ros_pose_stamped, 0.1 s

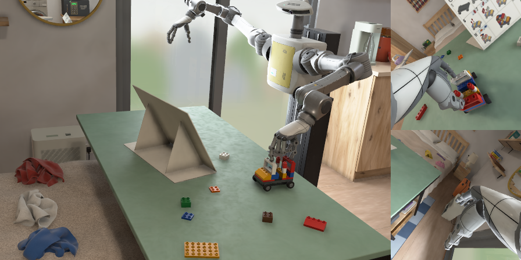R 509 -448 331, 0 1 -100, 100 0 0, 104, tips 9 -10 133, 25 112 135, 6 113 135, -11 113 131. L 550 753 113, 5 1 -100, -100 -5 -5, 42, tips 12 -12 133, 16 -93 135, 7 -47 80, -11 -43 71. Base. Camera 1443 2004 749, -37 -86 -34, -92 38 6
right_pose: {position: {x: 0.5087, y: -0.4476, z: 0.3311}, orientation: {x: -0.707, y: -0.707, z: -0.003, w: 0.001}}
right_gripper: {position: 0.1037}
right_thumb: {thumb_x: 0.0088, thumb_y: -0.0100, thumb_z: 0.1331}
right_index: {index_x: 0.0249, index_y: 0.1123, index_z: 0.1349}
right_middle: {middle_x: 0.0065, middle_y: 0.1127, middle_z: 0.1353}
right_ring: {ring_x: -0.0114, ring_y: 0.1131, ring_z: 0.1313}
left_pose: {position: {x: 0.5502, y: 0.7531, z: 0.1129}, orientation: {x: -0.726, y: 0.688, z: -0.014, w: 0.019}}
left_gripper: {position: 0.0423}
left_thumb: {thumb_x: 0.0123, thumb_y: -0.0117, thumb_z: 0.1333}
left_index: {index_x: 0.0165, index_y: -0.0934, index_z: 0.1351}
left_middle: {middle_x: 0.0070, middle_y: -0.0470, middle_z: 0.0802}
left_ring: {ring_x: -0.0108, ring_y: -0.0434, ring_z: 0.0710}
base: {forward: 0.0000, left: 0.0000, turn_left: 0.000}

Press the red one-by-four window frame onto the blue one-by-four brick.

right_pose: {position: {x: 0.5096, y: -0.4462, z: 0.3316}, orientation: {x: -0.707, y: -0.707, z: -0.001, w: 0.001}}
right_thumb: {thumb_x: 0.0088, thumb_y: -0.0099, thumb_z: 0.1331}
right_index: {index_x: 0.0249, index_y: 0.1122, index_z: 0.1349}
right_middle: {middle_x: 0.0065, middle_y: 0.1127, middle_z: 0.1354}
right_ring: {ring_x: -0.0114, ring_y: 0.1130, ring_z: 0.1314}
left_pose: {position: {x: 0.5503, y: 0.7520, z: 0.0993}, orientation: {x: -0.722, y: 0.691, z: -0.018, w: 0.021}}
left_gripper: {position: 0.0277}
left_thumb: {thumb_x: 0.0126, thumb_y: -0.0146, thumb_z: 0.1338}
left_index: {index_x: 0.0167, index_y: -0.0882, index_z: 0.1351}
left_middle: {middle_x: 0.0070, middle_y: -0.0470, middle_z: 0.0803}
left_ring: {ring_x: -0.0109, ring_y: -0.0442, ring_z: 0.0704}
